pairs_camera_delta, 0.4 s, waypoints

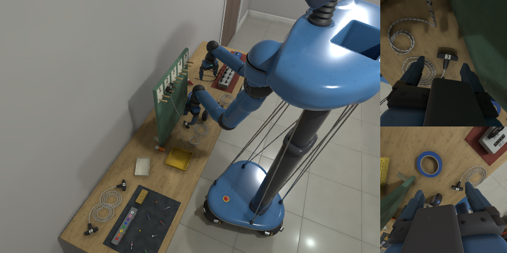R 119 -340 1677, -7 61 79, 91 -29 30, 94. L -6 -52 1621, -26 70 66, -50 -68 53, 84. Base. Camera 2044, 3 -63 -78

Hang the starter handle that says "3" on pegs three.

R: position x=-1 y=+0 z=+1 | L: position x=-15 y=+31 z=+50 rotation rx=+0.0 ry=+0.8 rz=+0.4 | base forward=+0 left=+0 turn_left=+0.0
